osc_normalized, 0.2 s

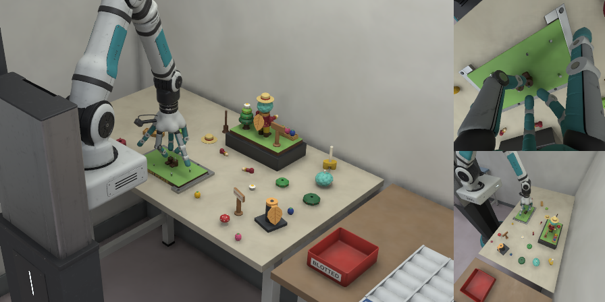R 461 130 62, 0 0 -100, 99 10 0, 29, tips 0 -23 146, 101 -33 139, 13 18 146, -13 18 146, -101 -33 139. Base. Camera -803 -1252 1176, 64 57 -51, 67 -74 2

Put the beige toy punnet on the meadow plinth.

[0.058, 0.110, 0.151, 0.000, -0.002, 0.033, 0.33, 0.000, -0.049, 0.003, 0.006, -0.001, -0.005, 0.030, 0.040, 0.003, -0.030, 0.040, 0.003, -0.006, -0.001, -0.005, 0.000, 0.000, 0.000]
